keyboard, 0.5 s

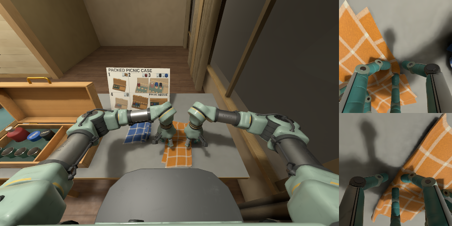R 120 578 332, -2 100 0, -99 -1 10, 31, tips 0 -27 144, 19 11 143, -19 11 143. L -13 578 336, 2 100 1, -100 2 10, 28, tips 0 24 144, 18 -11 143, -18 -10 143. Base. Head 0 46. Camera 1390, 0 72 70, 100 0 0

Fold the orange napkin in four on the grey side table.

R> a3 s1 x12 thumb 0 4 0 index -5 -2 -1 middle 4 -3 0 L> d2 x10 thumb 0 -4 0 index -4 2 0 middle 4 2 0
